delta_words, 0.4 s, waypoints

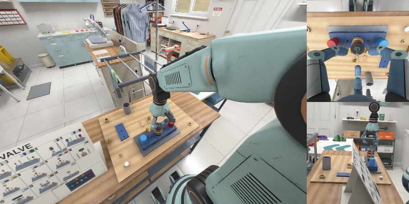R 28 454 321, 0 100 0, -100 0 -4, 55, tips 0 -35 137, 31 17 137, -31 18 137. Base. Camera 634, 0 69 72, 100 0 0

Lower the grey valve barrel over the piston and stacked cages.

R up 14 tipaway 0t500500500i500501500m500499499 B500500500
